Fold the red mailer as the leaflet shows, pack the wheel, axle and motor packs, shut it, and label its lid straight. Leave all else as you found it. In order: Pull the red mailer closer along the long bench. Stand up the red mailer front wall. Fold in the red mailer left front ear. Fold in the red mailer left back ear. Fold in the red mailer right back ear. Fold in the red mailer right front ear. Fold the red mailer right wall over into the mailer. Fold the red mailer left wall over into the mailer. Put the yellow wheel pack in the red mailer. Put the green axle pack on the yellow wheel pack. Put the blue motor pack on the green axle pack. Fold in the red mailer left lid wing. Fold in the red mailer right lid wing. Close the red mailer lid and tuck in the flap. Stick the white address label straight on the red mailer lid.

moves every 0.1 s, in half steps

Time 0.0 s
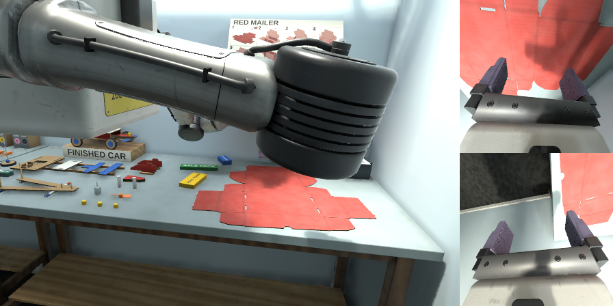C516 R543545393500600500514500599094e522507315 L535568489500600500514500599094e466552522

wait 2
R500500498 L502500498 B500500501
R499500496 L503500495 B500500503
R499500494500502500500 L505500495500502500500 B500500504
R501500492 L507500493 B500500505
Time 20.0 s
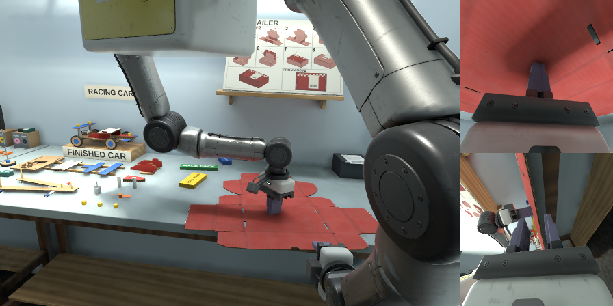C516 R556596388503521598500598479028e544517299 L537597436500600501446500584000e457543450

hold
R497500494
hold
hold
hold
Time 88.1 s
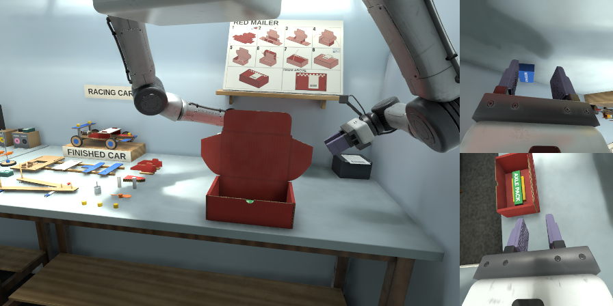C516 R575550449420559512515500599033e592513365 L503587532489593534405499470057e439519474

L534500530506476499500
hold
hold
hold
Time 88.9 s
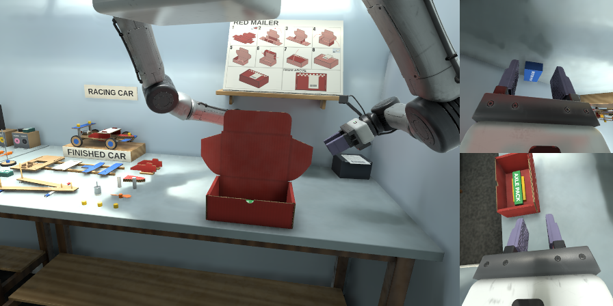C516 R575551448420559512515500599033e592513365 L505588536487593535407500464057e448518476

L485518541
L484518546
L486520543
L485520541
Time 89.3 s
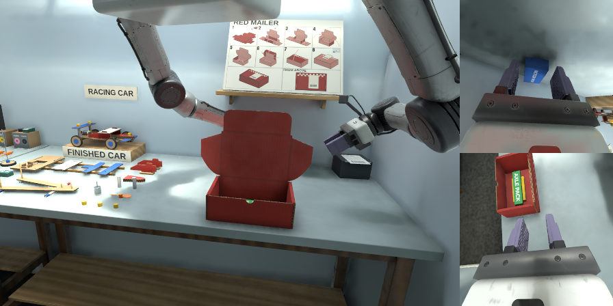C516 R575551449420559512515500599033e592513365 L502593545487593535407500464057e452514480

L486518533500500500480
L491512520
L499508506
hold
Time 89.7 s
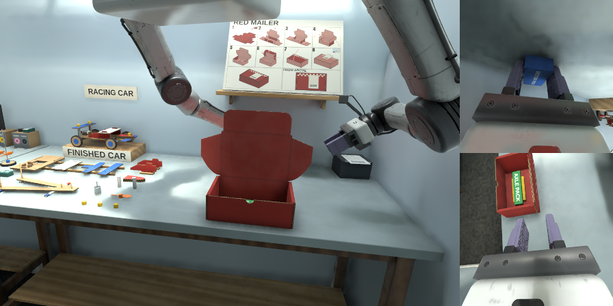C516 R575551449420559512515500599033e592513365 L500595549487593535407500464040e456512483

hold
L498500500
hold
hold
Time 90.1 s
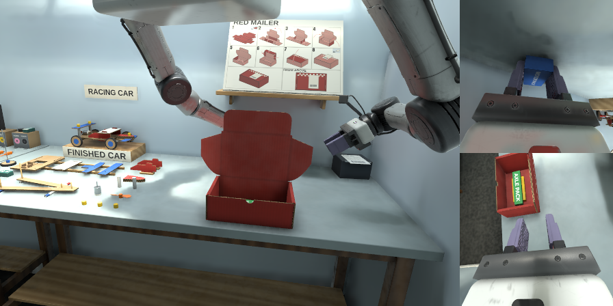C516 R575551449420559512515500599033e592513365 L500595549487593535407500464039e456512483

L501492496
L504480489
L509472470
L518470442500502500500
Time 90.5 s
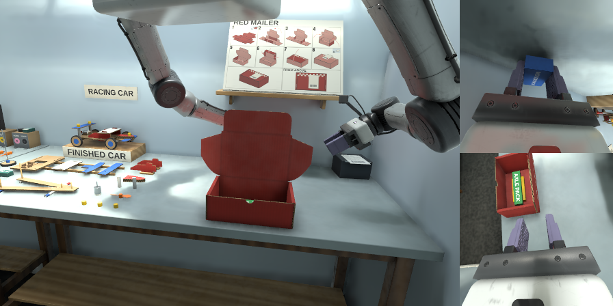C516 R575550449420559512515500599033e592513365 L502591544487593535407500464039e452514481

L512476423500510500500
L493482418500520500500e424528465
L461488422500536502500e395520471
L433492421500552500500e367512472
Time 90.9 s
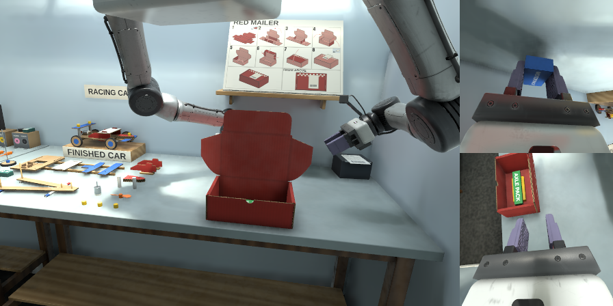C516 R575550449420559512515500599033e592512365 L498587527494593537401500483039e436520473

L417496416500560500500e349498475
L411496413500564500500e350480481
L413494414500566500500e357462486
L411494413498566500500e366448492
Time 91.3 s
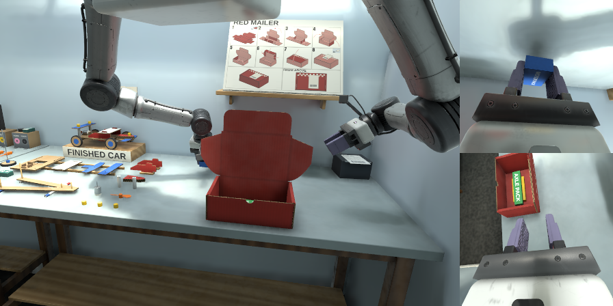C516 R575550449420559512515500599033e592512365 L480585509511593536404500529039e405516469

L417494412498564500500e381442495
L424490410500562500500e398440498
L442484405500558500500e416442499
L460476395500554500500
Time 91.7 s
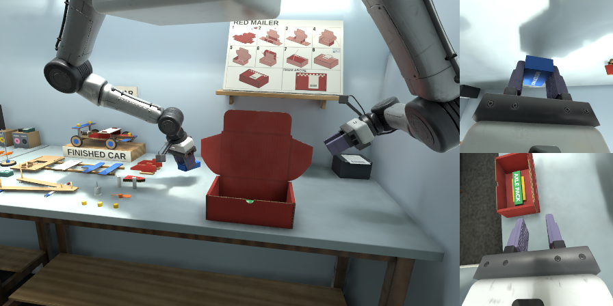C516 R575550449420559512515500599033e592512365 L465582489525593528426500567039e383504468

L473470389498552500500
L481466384498550500500
L485464387500548500500
L492466390500548500500
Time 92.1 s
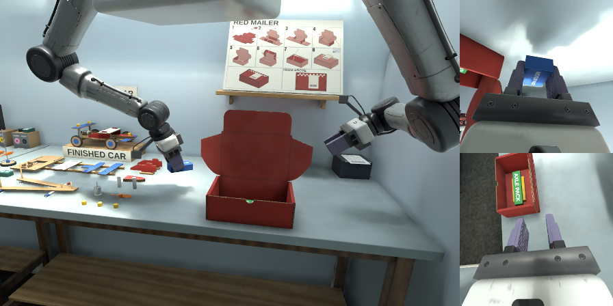C516 R575551449420559512515500599033e592512365 L461575464533593517455500589039e373497466

L504472402500546500500
L522478421500542500500
L552484438498540500500
L584490448498544500500e566552518
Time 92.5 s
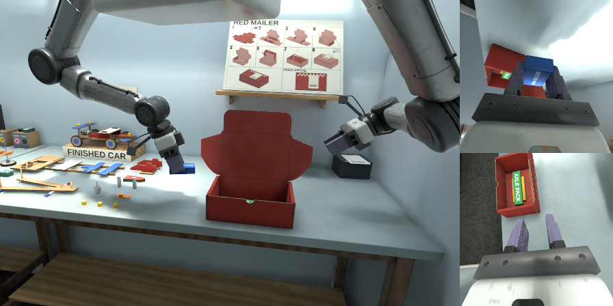C516 R575551449420559512515500599033e592512365 L468570448537593505486500599039e375499465

L606492456500544500500e589562522
L615496461500540500500e603564518
L617500464498532500500
L621504472500518500500
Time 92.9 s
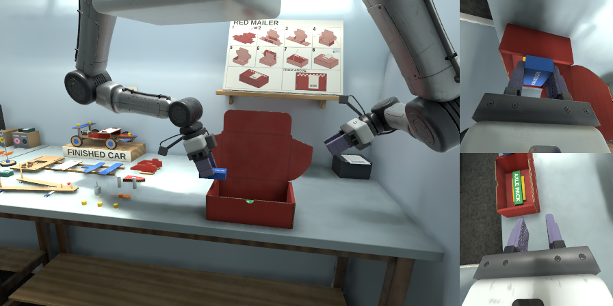C516 R575551449420559512515500599033e592512365 L493570440537593495513500599039e396513468

L622506479500508500500
L622508479
L595506487
L546502494
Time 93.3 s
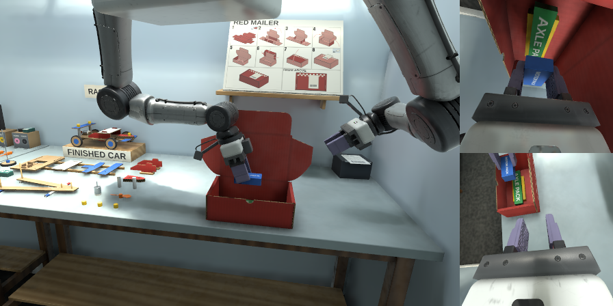C516 R575550448420559512515500599033e592512365 L516571436537593494515500599039e420522465

L506502501
hold
hold
L508522499
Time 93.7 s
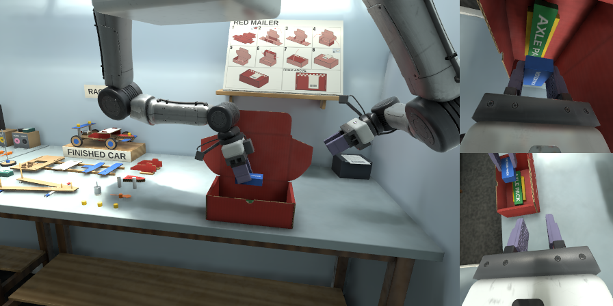C516 R575550449420559512515500599033e592512365 L516572436537593495514500599039e421523465

L510546498
L508556497
L502552498
L500544498e508504497
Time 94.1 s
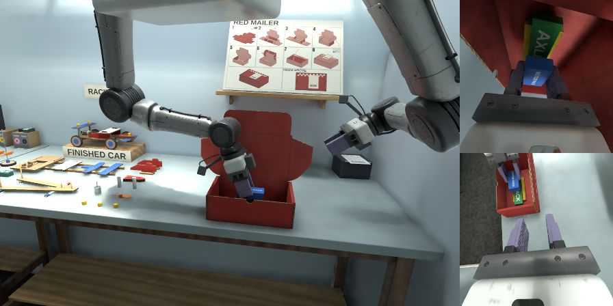C516 R575551449420559512515500599033e592512365 L517583436537593495514500599039e423524462

L500534500500500500513
L500520502
hold
hold
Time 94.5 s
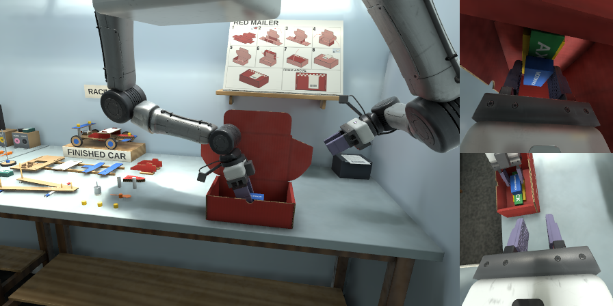C516 R575550449420559512515500599033e592513365 L517587436537593495514500599052e424524462

hold
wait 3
L500502500
R500502500e500490502 Le502490498
Re497480505 Le503480495
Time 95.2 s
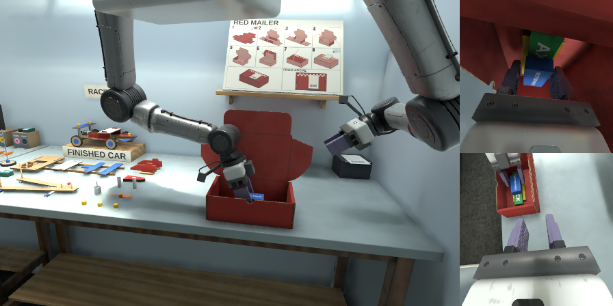C516 R575551449420559512515500599033e592512365 L517587436537593495514500599052e424524461

Re493474507 Le505472493
Re491474508 Le507472493
Re491474508 Le507472493
R500500500e493478505 L500498500e505476493
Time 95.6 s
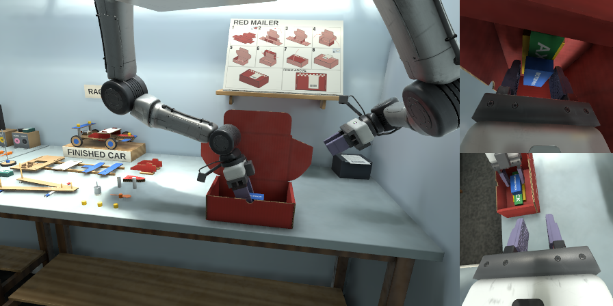C516 R575551449420559512515500599033e590506366 L517587436537593495514500599052e426518460

R500498500e496486503 Le503484495
hold
R500500500
L500500500
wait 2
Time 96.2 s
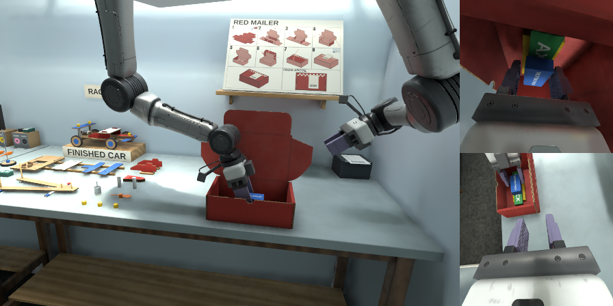C516 R575551449420559512515500599033e590505367 L517587436537593495514500599052e426516459

L496456501
L490414502500500500497
L472404505500500502500
R500500500 L450420507501500506500
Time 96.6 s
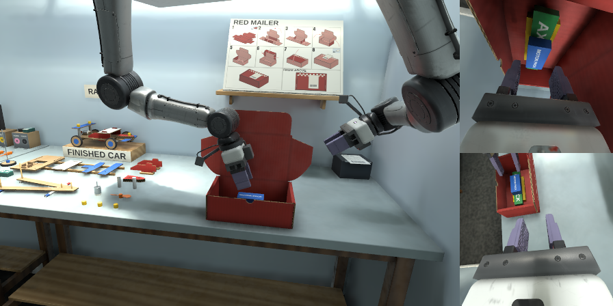C516 R575550449420559512515500599033e590505367 L514573437536593495514500599052e421514463

L424428508499500508500
L408430509500500510491
L403432514500500512500e427460534
R496502501 L406432519500500512495
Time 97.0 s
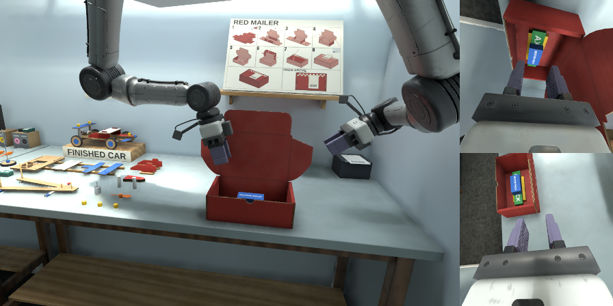C516 R575550449420559512515500599033e590504367 L497558439530595495514501599041e406508468

R480516504498500500500 L421434533500500510500
R465528507496500501500 L437440544500500510497
R470522505496500501500 L458450559499500508500
L478464567
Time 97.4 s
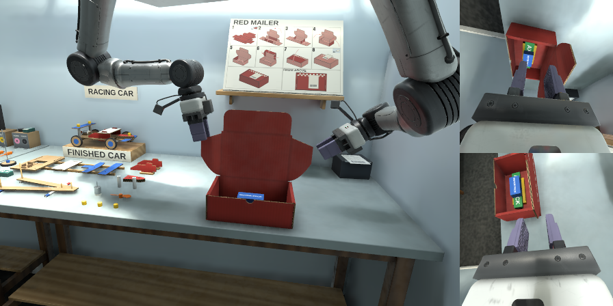C516 R569555449420558511515502599033e587506368 L483545448523597495514502599033e395498477

R502500500 L504486577
L516504578500502502500
L514506552
L506502519500500500500
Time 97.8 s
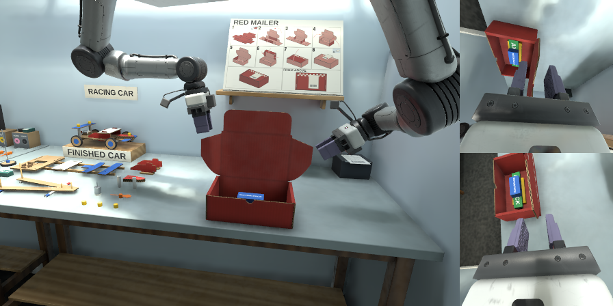C516 R570555450420559511515502599033e587506368 L485544462522597495515502599033e395492484

hold
hold
R480514504500502500495 L504522497500500500495
R460528503500502500467 L507544495500500500467
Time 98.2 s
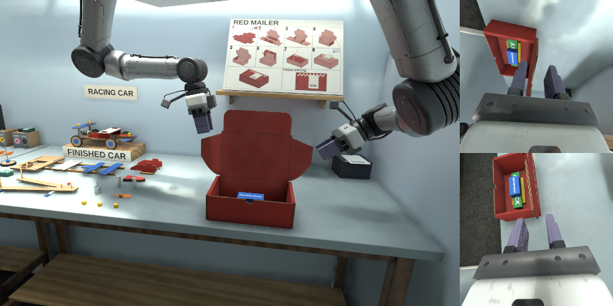C516 R569556450420559511515502599033e586507368 L485546462523597495515502599033e395493483

R454532502500502500500 L507550495
R464526505 L510540498
R478516504 L508524499
R490508502 L502512500
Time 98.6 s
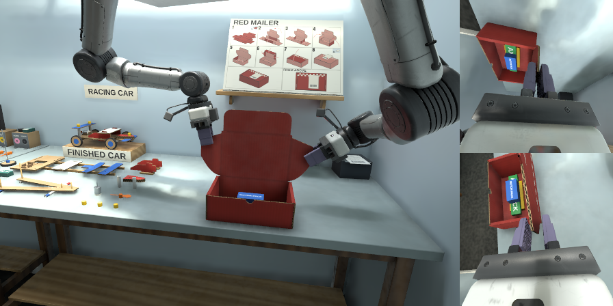C516 R561561451420559512516502599018e582509369 L487554462522597495515502599003e397496481

hold
L502504500
hold
R500498498500502500500 L502504498500496500500
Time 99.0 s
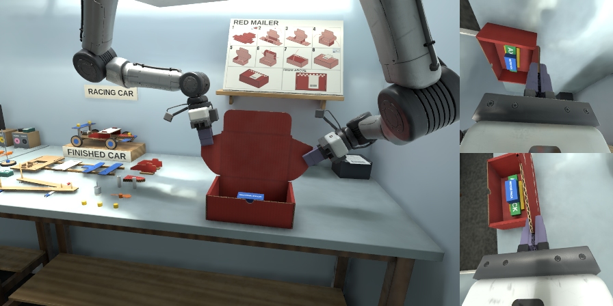C516 R560562451420559512516502599002e581510369 L487554462522597495515502599002e398496481

R499498494500514500500 L501504494500484500500
R498498488500530500500 L500504490500470502500
R494500481500544500500 L503504483500454502500
R490500477500556500500 L502504477500442502500
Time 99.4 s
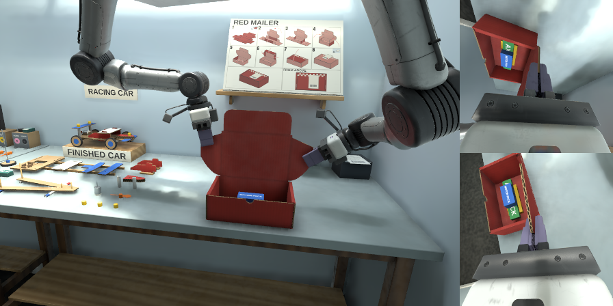C516 R560561449424559527535502594002e578511359 L487554460523597499495502600002e397499476

R485500474502564500500 L505504475500434502500e506536446
R481502473502568500500 L507504472502430502500e513538439
R477502476502570500500 L511504473504428501500
R474502478504572499500 L513506473504428499500
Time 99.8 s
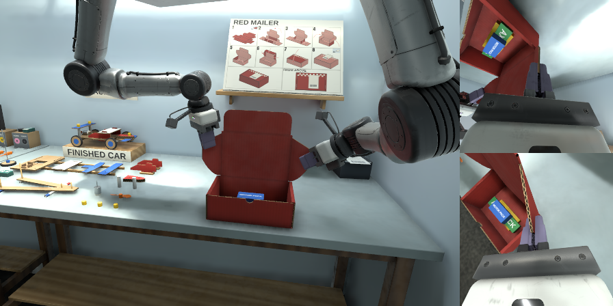C516 R557561443447559561575500566002e564511339 L488554454520597512448500585002e399507463

R472504481506570501500 L516506475506428499500
R470506483509568502500 L518506474508430497500
R469506485511566504500 L518508476509430496500
R469508487513564504500 L518510478511434494500e536528422
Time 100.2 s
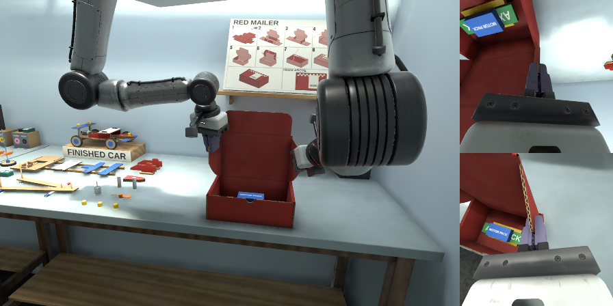C516 R551562440484554583598497520002e534511328 L492555449512596526412498548002e405515445

R472510489517558505500 L517512481515440491500e534520431
R476510490521548506500 L515512481519448490500e529514436
R482512491525532504500 L511516480521462492500
R488514490527520503500e641502470 L506518479525476491500
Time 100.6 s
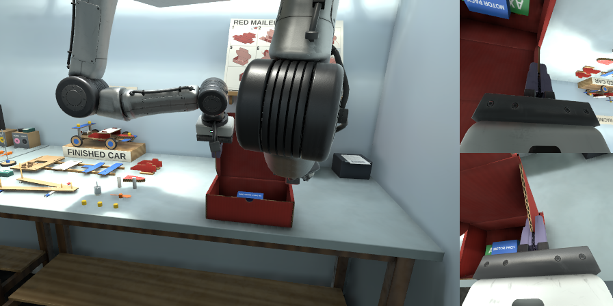C516 R546564438515540590599500483002e521509325 L495557445506590543401500512002e411518431

R495518485529510501500e685502490 L504520477529490493500
R498520480530502497500e652502519 L500522478530496495500
R499520484530498495500e596504533 L496524480532500496500
R496518489530500497500e549510536 L494522481530500497500
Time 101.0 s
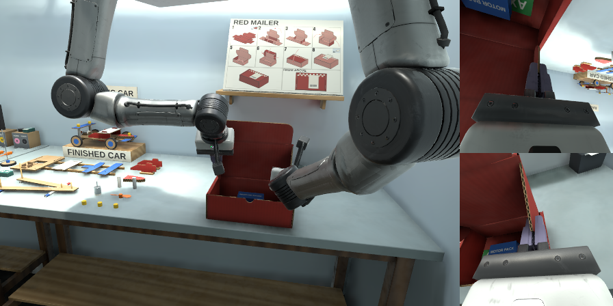C516 R545568434519519596598503480002e553509327 L495561440507578562400503508002e411518426

R497512494518500499500 L496514489518500497500
hold
L498502500
hold
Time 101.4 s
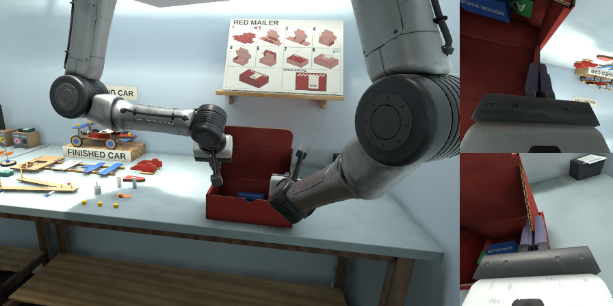C516 R545570433519511598598503480002e555510330 L495563439509573567400504509002e412518425

L498502500502498500520
hold
hold
L500502500500500500500
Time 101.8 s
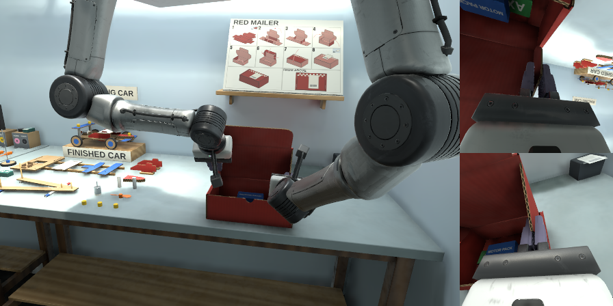C516 R545570434520511597598503480002e555510330 L494563439508573568400503508016e412518424

L500500500
hold
L500496498
L497478482500502500500
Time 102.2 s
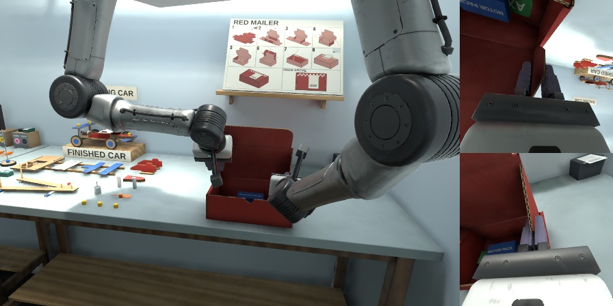C516 R545570434520511597598503480002e555510330 L494563438508573568400503509022e412518424

L492458469498504502506
L483458473495514505500
L475468488492524510511
R498500500 L464474505489538516500e452486548
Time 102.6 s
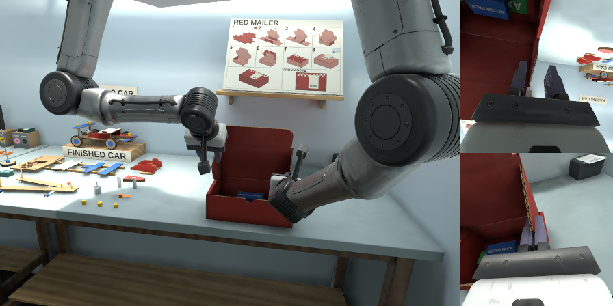C516 R545570433520511597598503480002e555510330 L490554434513577563402499522033e406516424

L459476512485548519506e446480569
L461478519481552520500e447476577
L469478522482552522505e459476577
L480476526482550522500e476478578
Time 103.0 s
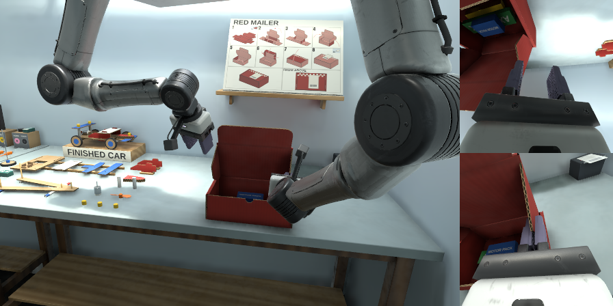C516 R545570433520511597598503480002e555510330 L483549438522586546419490557044e396512439

L491474528482550522505e488480579
L500470533482554522500e503482585
L507468535480558522504
L508468535480558524500
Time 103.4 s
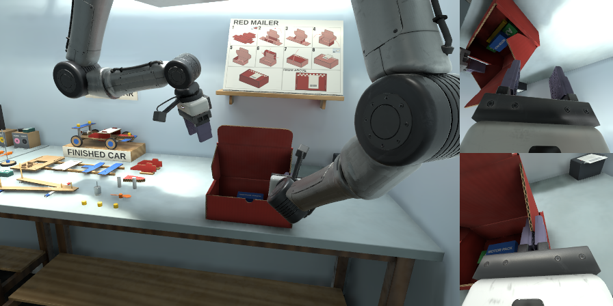C516 R545570433519511597598503480002e555510330 L483543445521595524450490586053e396508457

L510470531480556524500
L517476523483548519500
L527482515486538515504
L550490505488532514500
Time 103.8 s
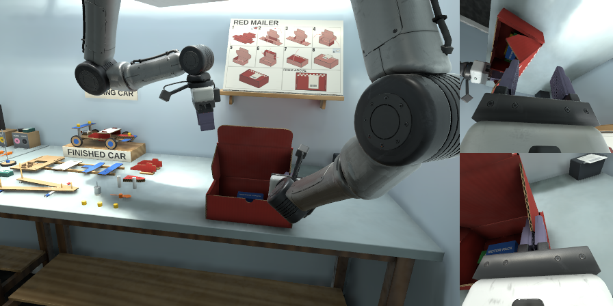C516 R545570433520511597598503480002e555510330 L487538449513599507482495598057e403505471

L577496496488530514500
L599498488488530512500e626522520
L613502483488530512500
L619502482490530512500
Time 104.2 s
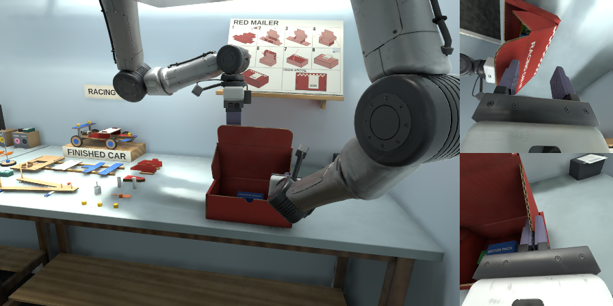C516 R545570433520511597598503480002e555510330 L509538447503600497505503600057e429509475

L610504480490526510500
L566514470491516506500
L517526462492506501500
L493538461492500501500
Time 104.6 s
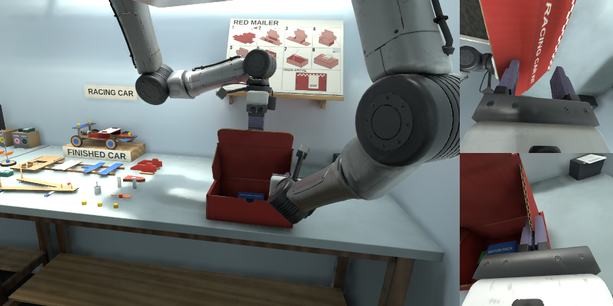C516 R545570433519511598598504480002e555510330 L521541440499599490515510598057e446511472

L492546465492500501500
L493552475490500500500
L495554485490498500496
L496552499498498500500
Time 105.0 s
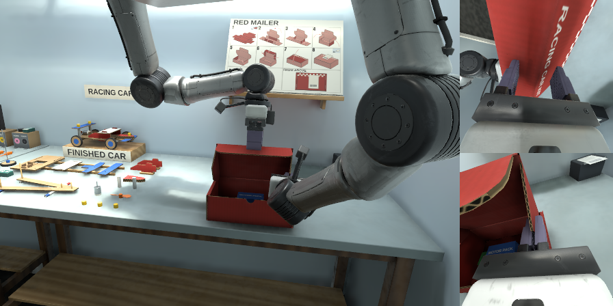C516 R545570433519510598598504480002e555510330 L520551436498598483515517597056e444513468

L497546507506500499487
L498534511520500496500
L498522513534498496490
L498516513540498495500
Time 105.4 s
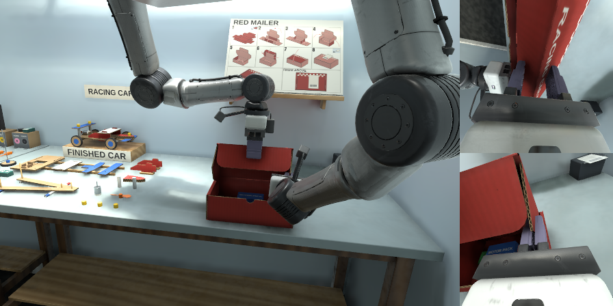C516 R545570433519510598598504480002e555510330 L521556438500600499515501599035e444513467

L499514514539500493490
L499512514539500493490
L498512513538500495500
L498510509524500498497
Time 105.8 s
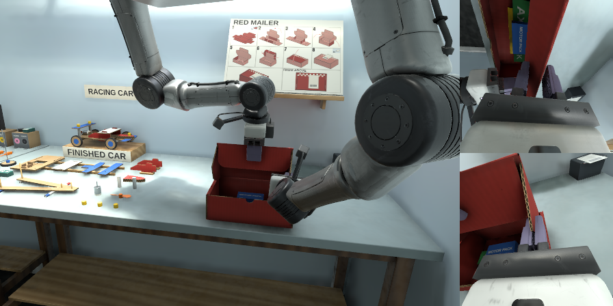C516 R545570433519511597598504480002e555510330 L521557440504597525514474596024e446513466

hold
L497506505502500500500
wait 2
R500500500500500500514
hold
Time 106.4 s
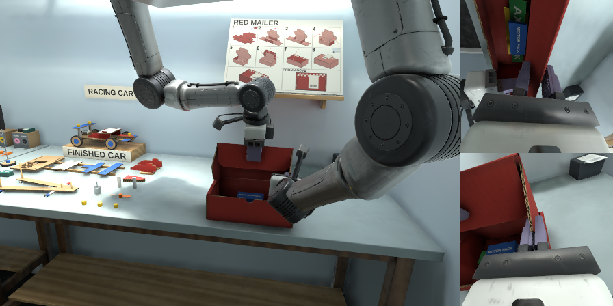C516 R545570433520511597598503480002e555510330 L521557440504596527515473595024e447513466

hold
hold
hold
hold
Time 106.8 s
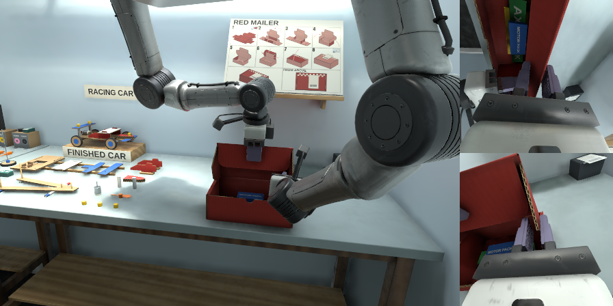C516 R545570433520511597598503480016e555510330 L521557440504596527515473595024e447513466

R496498478502500500500
R489496439504498497500
R492496422
R503496438502500500503
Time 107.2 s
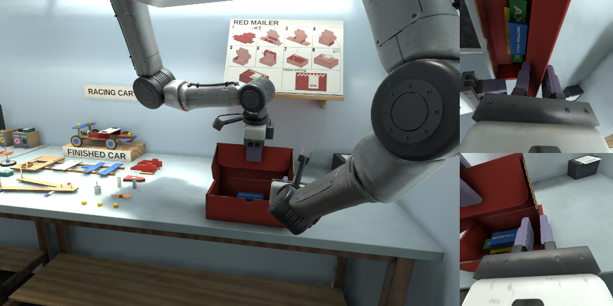C516 R544569422519509598598503481016e557507324 L521557440504596527515473595024e447513466

R526492467502500500507 L497510496508500499500
R555492478 L496518489522500496500
R585490476500500500514 L494526479532500496500
R605488475 L494530477536500495500
